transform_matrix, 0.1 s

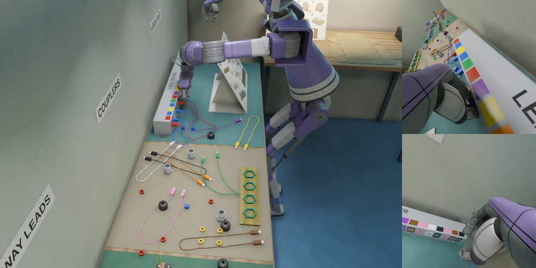R 430 -239 333, 1 0 -100, 94 -34 1, 23, tips 15 28 124, 24 65 125, 6 66 125, -10 40 66. L 533 125 52, -1 0 -100, 0 -100 0, 5, tips 17 -35 125, 21 -58 127, 5 -52 122, -10 -40 66. Base. Camera 283 1612 966, 9 -79 -60, -99 -10 -1
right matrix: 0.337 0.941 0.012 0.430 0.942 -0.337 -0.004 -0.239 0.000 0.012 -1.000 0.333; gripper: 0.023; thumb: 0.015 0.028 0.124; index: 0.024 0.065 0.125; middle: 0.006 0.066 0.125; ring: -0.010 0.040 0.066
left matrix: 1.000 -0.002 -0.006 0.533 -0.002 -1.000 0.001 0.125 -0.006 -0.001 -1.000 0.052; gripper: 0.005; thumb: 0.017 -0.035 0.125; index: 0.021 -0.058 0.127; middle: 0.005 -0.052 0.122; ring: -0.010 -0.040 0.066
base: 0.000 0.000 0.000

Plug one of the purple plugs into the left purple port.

right matrix: 0.337 0.942 0.011 0.431 0.942 -0.337 -0.004 -0.239 0.000 0.011 -1.000 0.333; thumb: 0.015 0.027 0.124; middle: 0.007 0.066 0.125
left matrix: 1.000 -0.002 0.001 0.545 -0.002 -1.000 -0.001 0.125 0.001 0.001 -1.000 0.053; gripper: 0.000; thumb: 0.022 -0.049 0.121; index: 0.020 -0.049 0.124; middle: 0.005 -0.048 0.120; ring: -0.010 -0.040 0.065
